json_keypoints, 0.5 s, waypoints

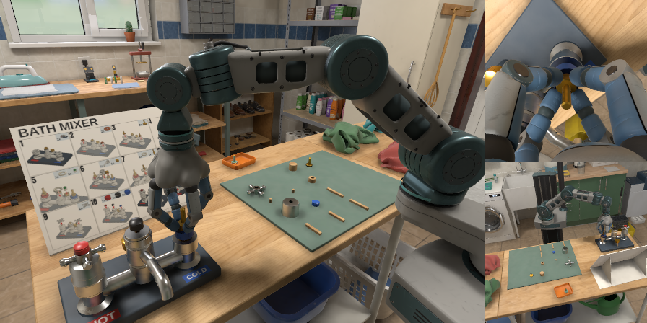R 385 505 129, 0 0 -100, -97 -23 0, 18, tips 0 -19 157, 19 0 157, 0 19 157, -19 0 157. Base. Camera -105 592 478, 84 -36 -41, -39 -92 2
{"arm": {"points": [385.3, 505.7, 249.5, 404.0, 509.8, 129.5, 366.6, 501.1, 129.5], "thumb": [0.0, -18.6, 157.4], "index": [19.0, 0.0, 157.4], "middle": [0.0, 18.8, 157.2], "ring": [-18.5, 0.0, 157.2]}, "base": [0.0, 0.0, 0.000]}

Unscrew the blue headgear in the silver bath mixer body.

{"arm": {"points": [385.3, 505.9, 250.1, 405.0, 492.0, 130.1, 365.1, 519.6, 130.2], "thumb": [0.0, -24.0, 156.5], "index": [23.8, 0.0, 156.7], "middle": [0.0, 23.9, 156.5], "ring": [-23.9, 0.0, 156.3]}}
